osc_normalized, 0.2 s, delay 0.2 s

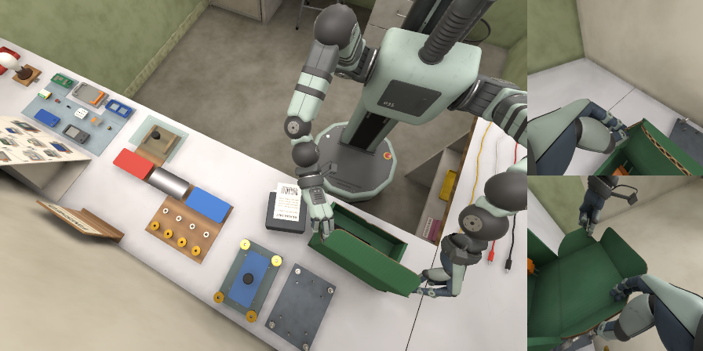R 631 -123 170, 61 22 -76, 57 54 62, 44, tips 12 11 105, 20 68 106, 5 68 105, -8 34 55. L 670 110 190, 49 -56 -66, -50 -81 31, 0, tips 16 -33 104, 19 -43 106, 5 -46 106, -9 -36 47. Base. Camera 740 -191 809, -29 -18 -94, -39 92 -6

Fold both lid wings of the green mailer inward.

[0.025, 0.027, -0.003, 0.036, -0.033, -0.206, -0.07, 0.000, 0.000, 0.000, 0.000, 0.000, 0.000, 0.000, -0.010, -0.004, 0.000, 0.000, 0.000, 0.000, 0.000, 0.000, 0.000, 0.000, 0.000, 1.00, 0.000, 0.000, 0.000, 0.000, 0.000, 0.000, 0.000, 0.000, 0.000, 0.000, 0.000, 0.000, 0.000, 0.000, 0.000]
